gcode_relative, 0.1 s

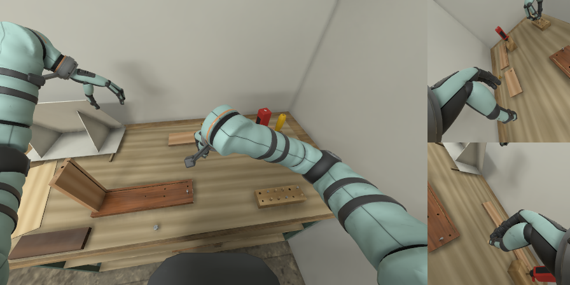R 405 33 233, 3 1 -100, 90 43 3, 0, tips 13 34 104, 18 42 105, 4 46 106. L 558 354 313, 0 0 -100, -43 90 0, 61, tips 13 -2 104, 18 -76 105, 4 -76 105. Base. Head 0 42. Camera 117 3 585, 69 0 -72, 0 -100 0

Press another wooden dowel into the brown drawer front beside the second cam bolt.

T2 G91 G1 X0.2 Y0.3 Z-0.2 A0.0 B0.0 C0.0 S61.4
M100 (base) 0.9 5.8 2.1
